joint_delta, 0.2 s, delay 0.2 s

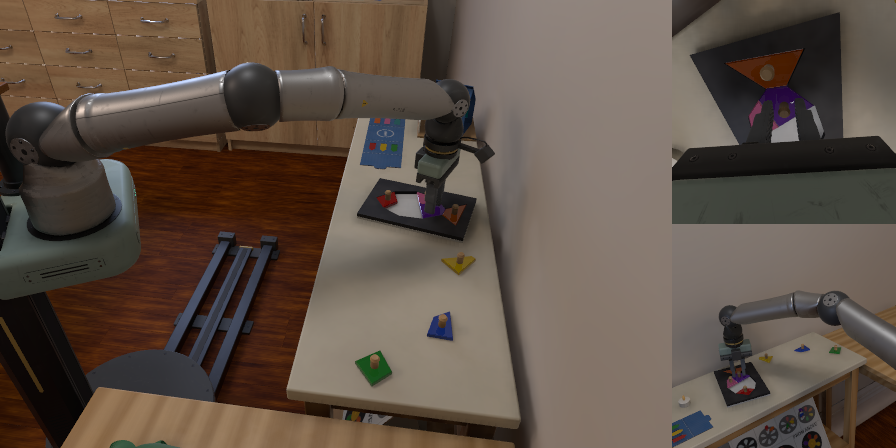R joints -147 -73 -125 51 -54 76 59, 720 -157 31, 0 0 -100, -78 -63 0, 25. Torso joints 476. Base. Camera 233 -899 621, 28 75 -60, 94 -34 0

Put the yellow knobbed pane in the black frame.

R506523509496506524492508 B500500500
